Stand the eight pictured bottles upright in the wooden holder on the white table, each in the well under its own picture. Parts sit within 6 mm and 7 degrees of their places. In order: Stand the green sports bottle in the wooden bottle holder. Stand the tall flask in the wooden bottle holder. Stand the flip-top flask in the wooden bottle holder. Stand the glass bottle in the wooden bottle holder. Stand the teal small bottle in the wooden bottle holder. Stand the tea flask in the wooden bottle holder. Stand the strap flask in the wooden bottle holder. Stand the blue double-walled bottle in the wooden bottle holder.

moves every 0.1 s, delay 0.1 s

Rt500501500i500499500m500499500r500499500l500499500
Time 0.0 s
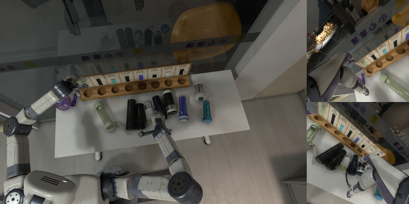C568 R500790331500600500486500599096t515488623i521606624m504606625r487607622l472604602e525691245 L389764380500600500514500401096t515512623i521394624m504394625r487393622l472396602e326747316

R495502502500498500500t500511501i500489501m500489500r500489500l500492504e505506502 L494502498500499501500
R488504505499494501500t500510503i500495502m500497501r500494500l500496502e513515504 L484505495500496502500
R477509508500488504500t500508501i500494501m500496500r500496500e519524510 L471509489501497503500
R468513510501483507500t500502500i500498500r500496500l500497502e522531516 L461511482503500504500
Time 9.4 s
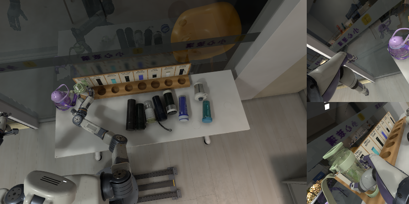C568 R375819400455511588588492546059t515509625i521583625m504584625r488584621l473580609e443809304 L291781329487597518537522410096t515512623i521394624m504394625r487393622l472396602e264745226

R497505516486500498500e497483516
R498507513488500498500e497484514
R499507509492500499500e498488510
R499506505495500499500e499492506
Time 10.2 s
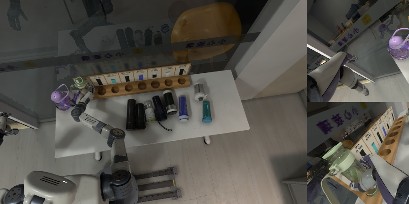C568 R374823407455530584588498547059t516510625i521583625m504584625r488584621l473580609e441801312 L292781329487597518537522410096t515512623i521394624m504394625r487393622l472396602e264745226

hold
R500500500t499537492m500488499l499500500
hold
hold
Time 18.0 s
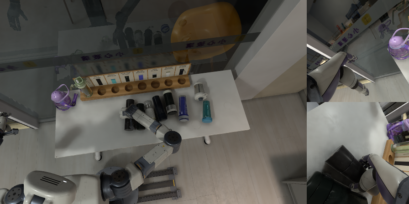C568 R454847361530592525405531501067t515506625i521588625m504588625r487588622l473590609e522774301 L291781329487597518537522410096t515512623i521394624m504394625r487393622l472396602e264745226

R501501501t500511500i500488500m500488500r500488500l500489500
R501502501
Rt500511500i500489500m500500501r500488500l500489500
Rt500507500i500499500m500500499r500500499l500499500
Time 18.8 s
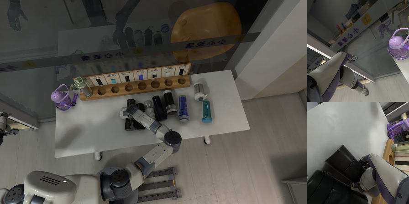C568 R455848361530592525405531501056t515511625i521582625m504583625r487582621l473580610e522774301 L292781329487597518537522410096t515512623i521394624m504394625r487393622l472396602e264745226

R497490499500501502500t502537491
R493480498499502505500m501487498
R484473498498507513500
R475473497497512522500
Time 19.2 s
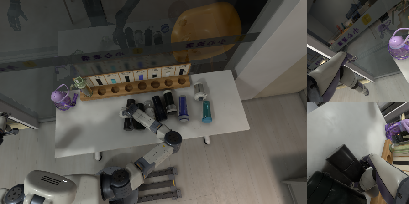C568 R453844361528593524404528502055t516512625i521582625m504583625r488582621l473578610e523773300 L291781330487597518537522410096t515512623i521394624m504394625r487393622l472396602e264745226

R469478499495517531500
R465483502494521537500e507507486
R466487507493524539500e504513486
R468485513493527539500t500537491i500480497e500518487
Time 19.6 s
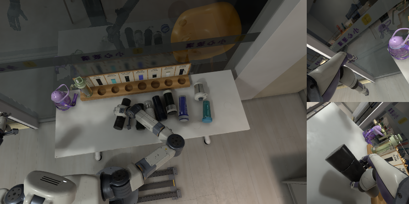C568 R440836360494599516403490523055t516512625i521582625m504583625r488582621l473578610e526774296 L291781329487597518537522410096t515512623i521394624m504394625r487393622l472396602e264745226

R472481521494529538500e497521489
R475475528495530538500e493521494
R478469536496531538500
R479466542498531538500
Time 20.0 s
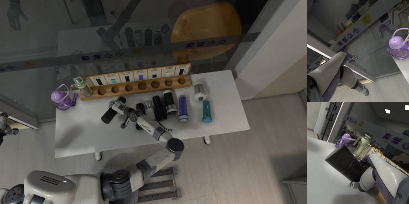C568 R427828368450585518436450558055t516512625i521582625m504583625r488582621l473578610e525781292 L292781329487597518537522410096t515512623i521394624m504394625r487393622l472396602e264745226

R478465544500530538500e474527511
R477468542500529539500e463538510
R477473536498528539500e455543509
R476480528496529539500e446545506
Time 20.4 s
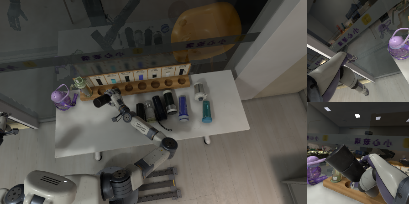C568 R417813386426551543497433574055t515512625i521581625m504583625r488582621l473578610e516792295 L292781329487597518537522410096t515512623i521394624m504394625r487393622l472396602e264745226

R476488518494530538500e439545502
R476493510492531536500
R477499505491531533500
R477501504491530530500
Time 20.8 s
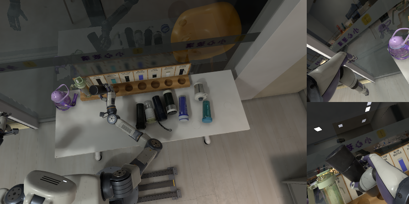C568 R409806396432517571558454567055t515512625i521581625m504583625r488582621l473578610e493809296 L292781330487597518537522410096t515512623i521394624m504394625r487393622l472396602e264745226

R480505506493525525500
R482506509494521520500
R487507511496514513500
R491506511498507506500
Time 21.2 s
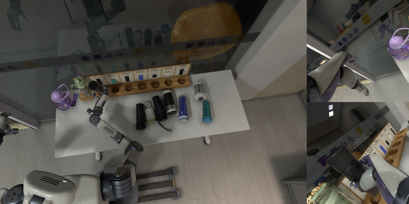C568 R402808399457505590590488543055t515512625i521581625m504583625r488583621l473578610e463818295 L291781329487597518537522410096t515512623i521394624m504394625r487393622l472396602e264745226

R497503507500503502500
R499501502
R500499500
hold
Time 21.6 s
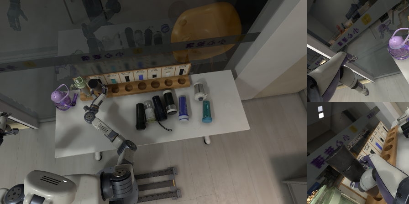C568 R400810403464504593593494537055t514512625i521581625m504583625r488583621l473578610e456817297 L292781330487597518537522410096t515512623i521394624m504394625r487393622l472396602e264745226

hold
hold
R499507501
R499514503
R500516501e500499501
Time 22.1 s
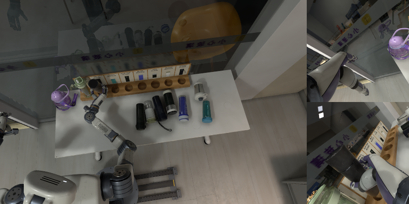C568 R400812403464504593593494537055t514512625i521581625m504583625r488583621l473578610e456817297 L291781329487597518537522410096t515512623i521394624m504394625r487393622l472396602e264745226

R500513498
R501510496500500499500
R500507495
R500506499497500499500
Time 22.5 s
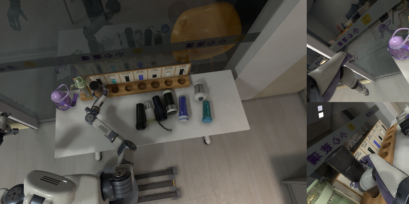C568 R400817402463504593593493537055t514512625i521581625m504583625r488583621l473578610e456817296 L291781329487597518537522410096t515512623i521394624m504394625r487393622l472396602e264745226

R499507505494500499500
R499506512489500499500
R498506516486500498500t503537491r500495500
R498505516486500498500
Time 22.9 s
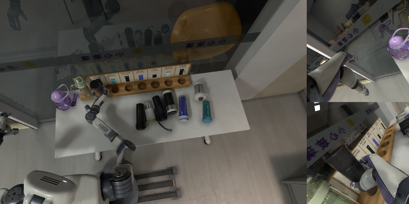C568 R400820405464514592593496537055t514512625i521581625m504583625r488583622l473578610e454816297 L291781329487597518537522410096t515512623i521394624m504394625r487393622l472396602e264745226

R498506513488500498500
R498506508492500499500
R499505504496500500500
R500503501498500500500
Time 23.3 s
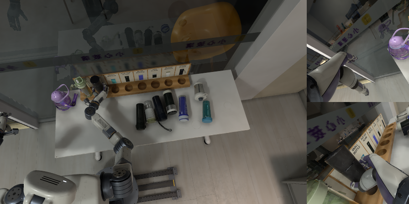C568 R399823410464528589593499538055t515512625i521582625m504583625r487583622l473578610e451814300 L291781329487597518537522410096t515512623i521394624m504394625r487393622l472396602e264745226

hold
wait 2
R500501500t501519497i500490499m500494499r500497500
Rt499500500i500499500m500499500r500500501
Rt500498500i500502500m500502500r500502500l500502500
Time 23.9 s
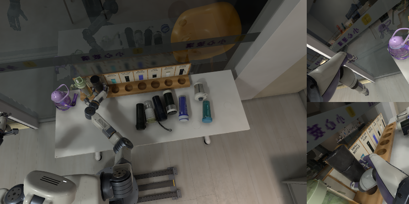C568 R399824410464529589593499538056t515511625i521582625m504583625r487583622l473578610e450814300 L291781329487597518537522410096t515512623i521394624m504394625r487393622l472396602e264745226

R500501500500500500500t500497500i500505500m500504500r500505500l500505500
Rt500490499i500511500m500511500r500511499l500512500
Rt500490499r500507500
Rt500494500i499504500m500504500l500507499
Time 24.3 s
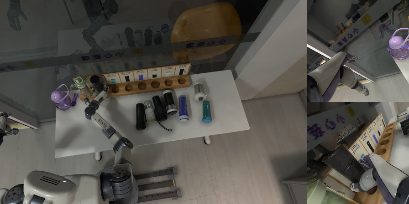C568 R399824410464529589593499538066t515506624i522587626m504588625r487588622l473584610e450814300 L291781329487597518537522410096t515512623i521394624m504394625r487393622l472396602e264745226

Rt500500501m500499500
Rl500503499
Rt500502500
hold
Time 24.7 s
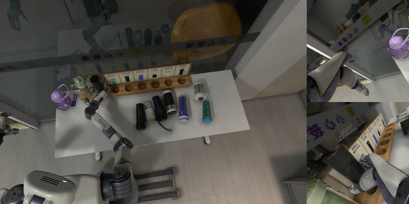C568 R399824410464529589593499538075t515501625i521591626m504592626r487592622l473592608e450814300 L291781329487597518537522410096t515512623i521394624m504394625r487393622l472396602e264745226

hold
hold
R504497491501499500500
R509494483502496499500e524510490
R516492477504488496500e547513486
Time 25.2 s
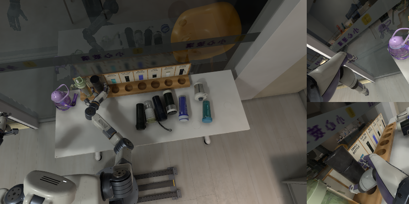C568 R400823408463529588592499539074t515502624i521591626m504592626r487592622l473593608e451814299 L291781330487597518537522410096t515512623i521394624m504394625r487393622l472396602e264745226

R520489476507479492500t500501500e566509485
R524489479511470487500e582498486
R526489482514463483500e590483491
R529491484515461479500e588470494
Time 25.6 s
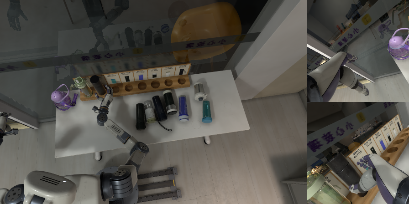C568 R407819399440526576574482564074t515503624i521591626m504591626r487592622l473593608e475817294 L291780329487597519537522410096t515512623i521394624m504394625r487393622l472396602e264745226

R532491482515461475500
R537489478514462471500
R542489472512464468500
R547490467509465465500
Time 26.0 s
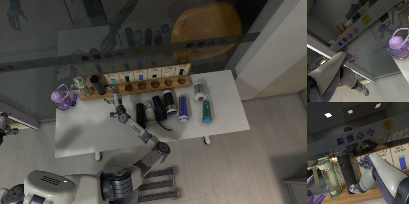C568 R419815389420540545521449584073t515503624i521591626m504591626r487592622l473593608e507804291 L291781329487597518537522410096t515512623i521394624m504394625r487393622l472396602e264745226

R549493464507466463500
R549496464507467463500e534466482
R548502464508468464500e528465488
R547509466510467464500
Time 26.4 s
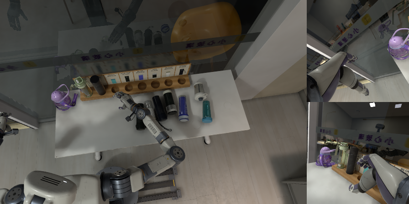C568 R439815374435575516456446572073t515503624i521591626m504591626r487592622l473593608e526788283 L292781329487597518537522410096t515512623i521394624m504394625r487393622l472396602e264745226

R543516469511467465500
R538521472512468464500
R532522475513469463500
R523519477512472463500
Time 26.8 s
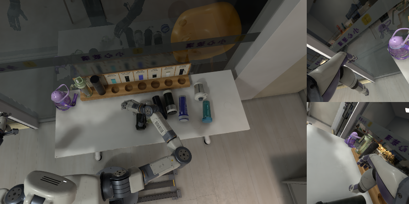C568 R457823361474596510410472535073t515503624i521591626m504591626r487592622l473593608e533777281 L292781329487597518537522410096t515512623i521394624m504394625r487393622l472396602e264745226

R516515479511475464500
R511511482508480467500
R507509487506484473500
R505510493504489481500
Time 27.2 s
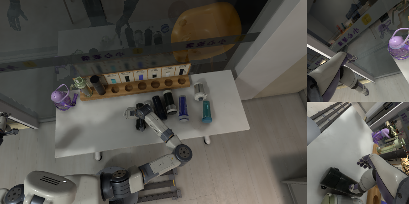C568 R465828353516596522401516502073t515503624i521591626m504591626r487592622l473593608e534773283 L291781329487597518537522410096t515512623i521394624m504394625r487393622l472396602e264745226

R504512497502493487500
R503508499
hold
R501500500500500500500
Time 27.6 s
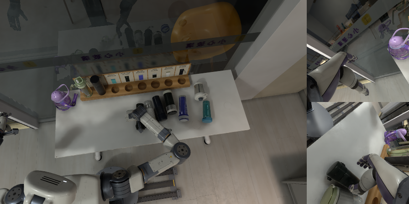C568 R467832352529592526405531494073t515503624i521591626m504591626r487592622l473593608e532774286 L291781329487597518537522410096t515512623i521394624m504394625r487393622l472396602e264745226

R500500500
hold
R502506501t500503500m500499500r500496500l500497501
R507518502500501500500t501514500i500494500m500496499
R510526503t500504500i500499500m500499500
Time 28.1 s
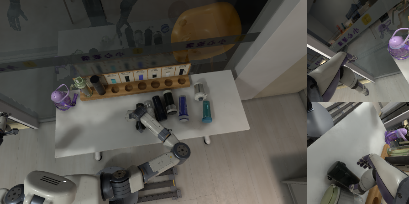C568 R467833352528592526405531494072t515504624i521591626m504591626r487590622l473591608e532774286 L291781329487597518537522410096t515512623i521394624m504394625r487393622l472396602e264745226

R511528504500501500500t501515499i500492500m500495499
R509525505t499495500i501500500m500499500
R507521505
R504516503t500492500i500502500
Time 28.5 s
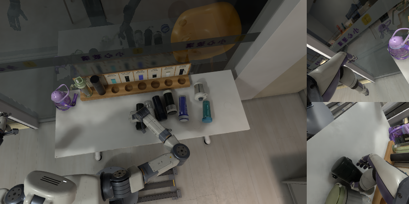C568 R471844354529592526405531496061t515510624i521586626m504587625r487588622l473590609e532777284 L292781329487597518537522410096t515512623i521394624m504394625r487393622l472396602e264745226

R503510503
R502505502
hold
R500500500
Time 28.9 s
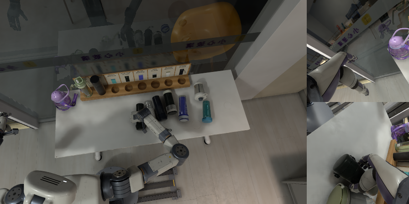C568 R472848355529592526405531495067t515506624i521587626m504588625r487588622l473590609e531779284 L291781329487597518537522410096t515512623i521394624m504394625r487393622l472396602e264745226

hold
Rt500501500
Rt500507500i500496500m500494500r500495500l500494500
R500501500t500513500i500489500m500488500r500489500l500487500
Rt500501500m500488500r500489500l500488500
R500502500t500498500i500489500m500488500r500488499l500488500
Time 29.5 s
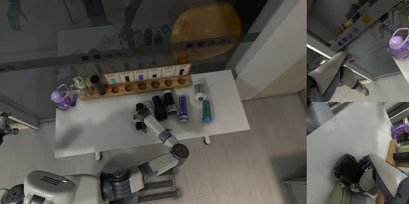C568 R473848355529592526405531495059t515509624i521583626m504582625r487583622l473583609e531779284 L291781329487597518537522410096t515512623i521394624m504394625r487393622l472396602e264745226

Rt500508500i500498500m500500499r500499499l500499500
Rt501526497i500495499m500500499r500499499l500502500
Rt502541492i500489497m500498498
Rt502541491i500485497m500493499r501497500
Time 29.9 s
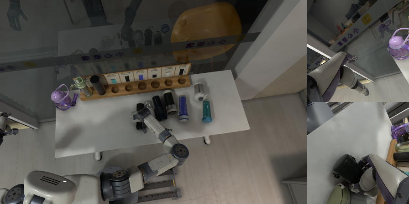C568 R473848355529592526405531495056t515507624i521578626m504579625r487578621l473576609e531779284 L291781329487597518537522410096t515512623i521394624m504394625r487393622l472396602e264745226

R498499500t503540490i500481496m500489498l500498500
R496490500500502502500t502539491
R494479502499504505500t502538491i499480496m500488498
R491470508498511512500
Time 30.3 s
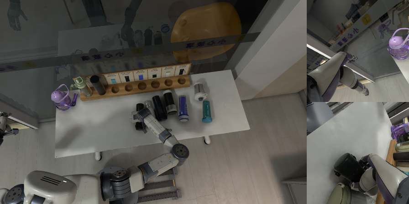C568 R472847354529592526405530496054t516511624i521580625m504580625r488580622l473576609e531778284 L291781329487597518537522410096t515512623i521394624m504394625r487393622l472396602e264745226

R486469514496518520500
R483472521495525527500e502497498
R481475526494530532500
R482477529495532534500
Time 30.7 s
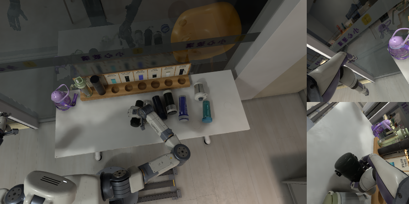C568 R466835359509598517402506518054t516511624i521580625m504580625r488579622l473576609e532776284 L291781329487597518537522410096t515512623i521394624m504394625r487393622l472396602e264745226

R484476532496533536500
R487472536498533536500
R491468540499532536500
R494467544501532536500
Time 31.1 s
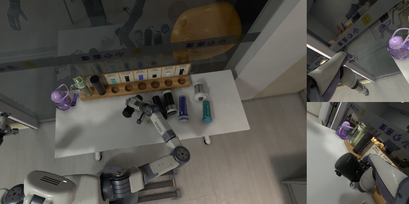C568 R458825372468593515427465559054t516511624i521580625m504580625r488579622l473576609e531780281 L292781329487597518537522410096t515512623i521394624m504394625r487393622l472396602e264745226

R496471546501532537500t500538490m501488497
R495480543501530537500
R495490540501530538500
R495497532500531537500
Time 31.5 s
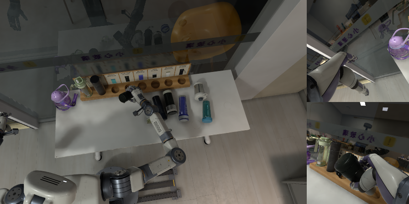C568 R455813391437568537483441579054t515511624i521580625m504580625r488579622l473576609e526790281 L291781329487597518537522410096t515512623i521394624m504394625r487393622l472396602e264745226

R494499525500531537500e469533502
R494498516499531537500e462538499
R494500509498531536500e455542496
R494498504498530534500e452537497
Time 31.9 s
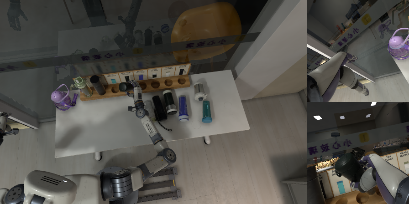C568 R453810403432532566547450573054t515511624i521580625m504580625r488579622l473576609e513805282 L292781329487597518537522410096t515512623i521394624m504394625r487393622l472396602e264745226

R493499501498528531500
R493499503499524525500
R494501507499519520500
R495503511500512513500
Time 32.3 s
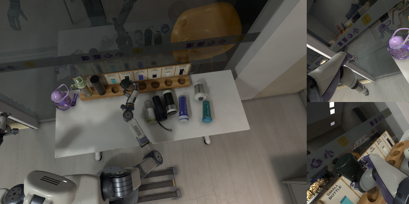C568 R452809406453509588586482548054t514511624i521580625m504580625r488580622l473576609e493818281 L291781329487597518537522410096t515512623i521394624m504394625r487393622l472396602e264745226

R495504513500506507500
R497503509
hold
hold
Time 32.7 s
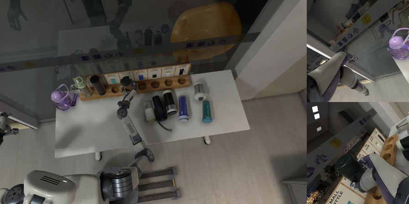C568 R451811410463504593593494537054t514511624i521580625m504580625r488580622l473576609e483820285 L291781330487597518537522410096t515512623i521394624m504394625r487393622l472396602e264745226

R500499499500500500500
hold
R500503501499501500500
R500509502497501500500
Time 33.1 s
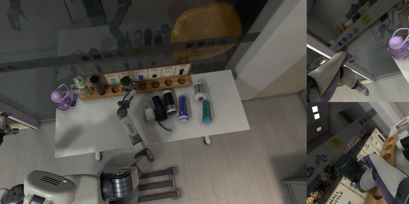C568 R451811410463504593593494537054t514511624i521580625m504580625r488580622l473576609e483820285 L291781329487597518537522410096t515512623i521394624m504394625r487393622l472396602e264745226

R500514501497500499500
R501514499
R501512496499500500500
R501508495
